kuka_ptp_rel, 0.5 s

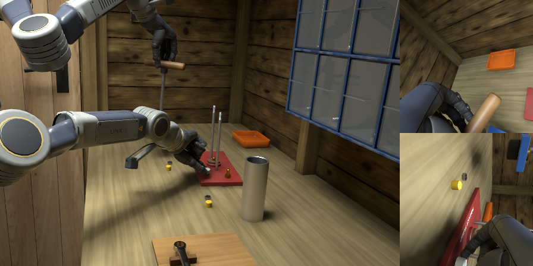R joints 20 38 -73 69 37 -26 -63, 597 39 33, 74 -1 -67, 1 100 0, 7, tips 16 30 124, 15 61 126, 7 44 67, -10 42 60, -22 40 54. L joints -54 72 63 106 -78 -83 1, 498 235 283, 0 0 -100, -71 -71 0, 19, tips 16 -25 125, 22 -64 124, 5 -54 126, -13 -54 122, -28 -57 109. Torso joints 621. Base. Camera 429 -817 377, 17 95 -27, 99 -16 5

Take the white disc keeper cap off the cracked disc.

R: GRIP(14.1)
R: SET_thumb({thumb_x 0.8, thumb_y -8.4, thumb_z 1.1})
R: SET_index({index_x -1.2, index_y 10.1, index_z 1.4})
L: GRIP(4.3)
